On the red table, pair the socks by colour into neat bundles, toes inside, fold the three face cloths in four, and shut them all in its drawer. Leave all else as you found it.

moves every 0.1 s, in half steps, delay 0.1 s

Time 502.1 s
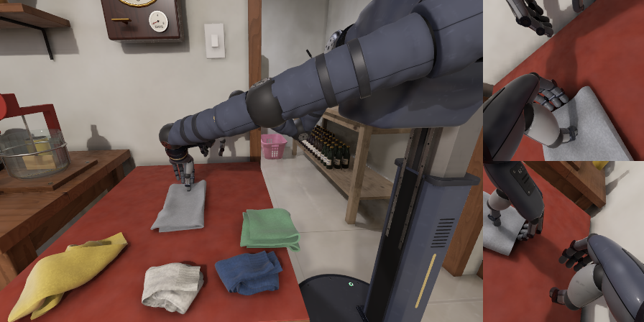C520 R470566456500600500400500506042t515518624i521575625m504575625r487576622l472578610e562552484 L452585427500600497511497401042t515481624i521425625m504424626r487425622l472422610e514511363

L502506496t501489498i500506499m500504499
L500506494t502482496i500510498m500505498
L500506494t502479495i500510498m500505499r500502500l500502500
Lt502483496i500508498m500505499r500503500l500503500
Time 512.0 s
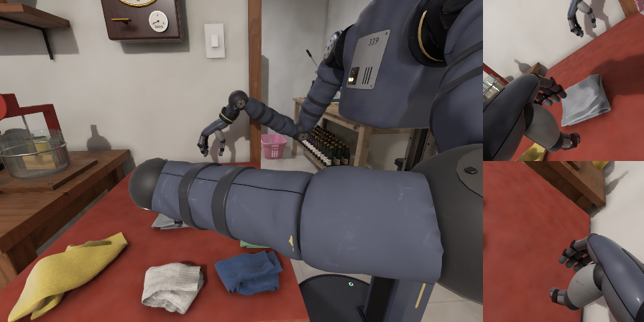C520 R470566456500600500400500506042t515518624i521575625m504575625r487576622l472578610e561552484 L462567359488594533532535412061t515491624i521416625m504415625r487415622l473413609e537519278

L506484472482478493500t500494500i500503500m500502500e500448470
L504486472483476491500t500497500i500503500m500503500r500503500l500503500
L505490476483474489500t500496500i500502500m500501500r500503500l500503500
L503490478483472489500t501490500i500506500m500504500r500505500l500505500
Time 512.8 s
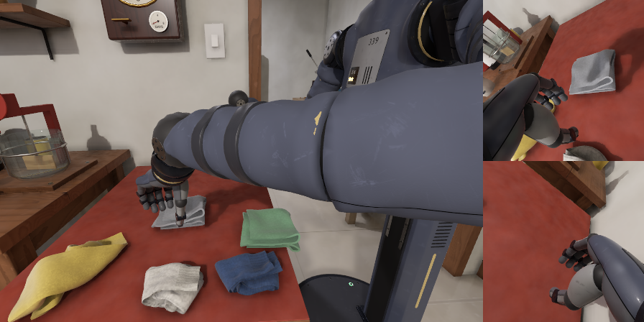C520 R470566456500600500400500506042t515518624i521575625m504575625r487576622l472578610e562552484 L463563349493599508564511424045t515482625i521423625m504421625r488422622l473421609e537505271

L500500498498496498500t500489498i500506499m500503499
Lt500501500i500500501m500502500
Li500499500
Lt500507501
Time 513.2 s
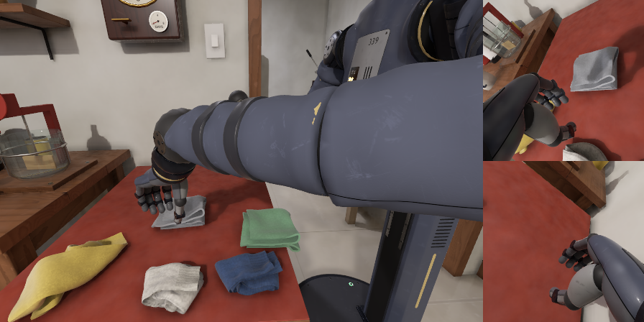C520 R470566456500600500400500506042t515518624i521575625m504575625r487576622l472578610e562552484 L463563349494600507566510425040t515479624i521425626m504424625r488422622l473421609e537505271

hold
R498500494
R495498484500496500500 Lt500501500
R492498468500492500500
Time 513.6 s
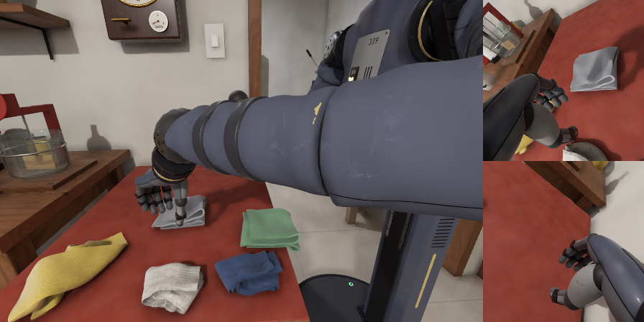C520 R470566454500600500400500505042t515518624i521575625m504575625r487576622l472578610e561552483 L463563349494600507565510425043t515482624i521424625m504424625r488422622l473421609e537505271

R489500455500490500500
R487500443500490500500
R485500437500488500500
R484500435500488500500
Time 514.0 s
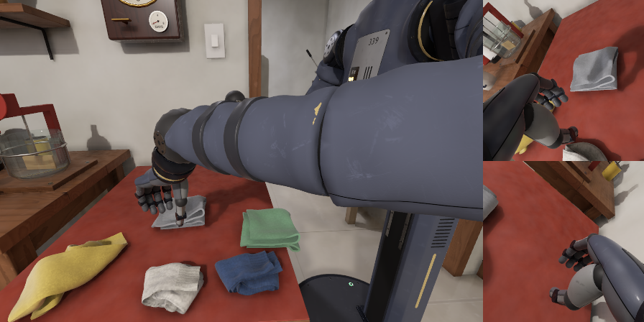C520 R467566443500600500400500497042t515518624i521575625m504575625r487576622l472578610e555553478 L463563349494600507565510425044t515483624i521424625m504424625r488422622l473421609e537505271

R484500435500488500500
R484500435500488500500
R484498433498488500500
R484498433498490500500
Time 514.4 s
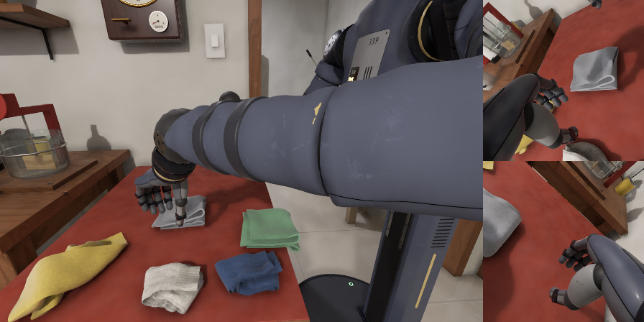C520 R464566429500600500401500489042t515518624i521575625m504575625r487576622l472578610e549553470 L463563349494600507565510425044t515483624i521424625m504424625r488422622l473421609e537505271

R484500433500490500500
R486502433500490500500
R486502429500492502500e470494466
R484502425500492502500e463484476
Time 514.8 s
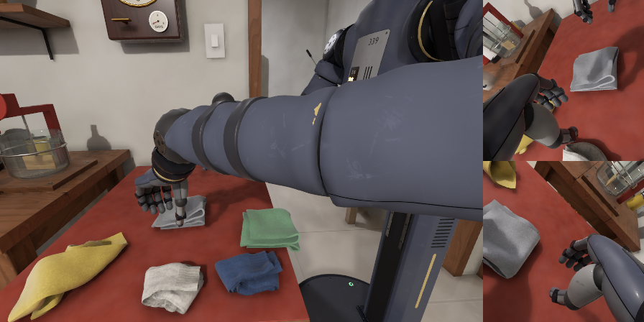C520 R460567414500600500402500482042t515518624i521575625m504575625r487576622l472578610e542552462 L463563349494600507565510425044t515483624i521424625m504424625r488422622l473421609e537505271

R484504423500492500500e455474486
R484506425498492500500e451468491
R484510429498492500500e455470488
R487512437498494500500e467480478
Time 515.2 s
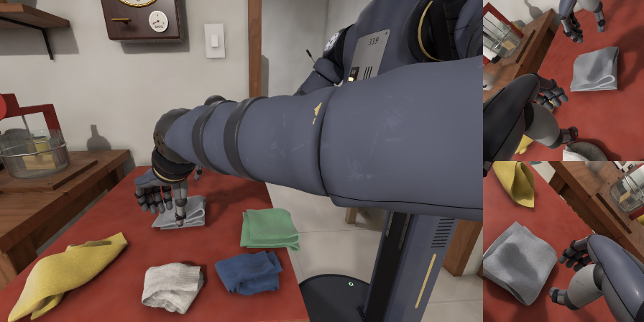C520 R456568398500600500403500476042t515518624i521575625m504575625r487576622l472578610e533546459 L463563349494600507565510425044t515483624i521424625m504424625r488422622l473421609e537505271

R491516444500496500500e480490467
R494522456
R494530468i500501500m500501500r500501500l500501500
R497542480
